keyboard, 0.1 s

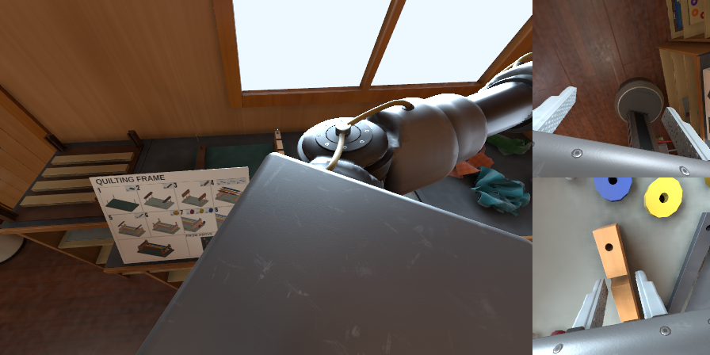R 382 637 417, 0 100 0, 40 0 -92, 37. L -584 283 -161, 0 100 0, 44 0 90, 110. Base. Head -64 53. Camera 701, 0 80 61, 100 0 0

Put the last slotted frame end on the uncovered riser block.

R> f2
